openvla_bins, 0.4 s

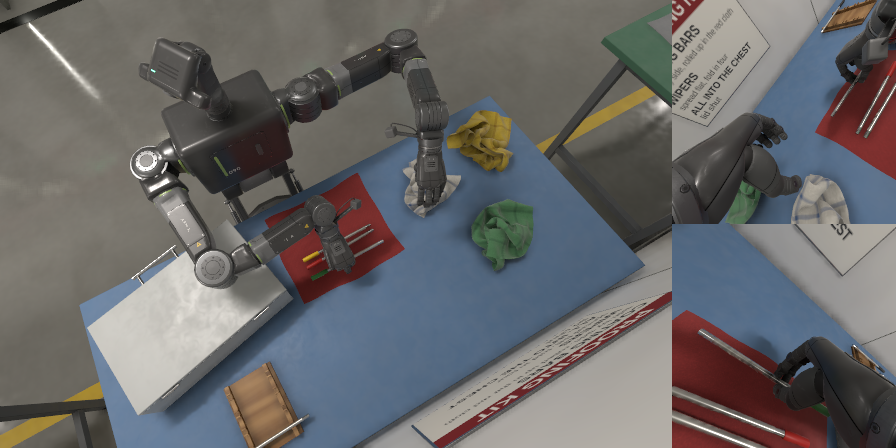R 29 117 1159, 6 38 92, 46 81 -36, 4, tips 14 33 124, 23 52 125, 6 52 125, -10 43 56, -22 42 50. L 239 -96 1081, 6 38 92, -5 -92 39, 60, tips 15 -9 124, 21 -84 126, 4 -85 125, -12 -85 122, -27 -83 111. Base. Camera 2019, -6 -38 -92

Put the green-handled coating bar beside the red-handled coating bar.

120 117 149 128 128 126 0 128 128 128 128 128 128 128 128 128 128 128 128 128 128 128 128 128 128 128 128 128 159 128 128 128 128 128 128 128 128 128 128 128 128 128 128 128 128 128 128
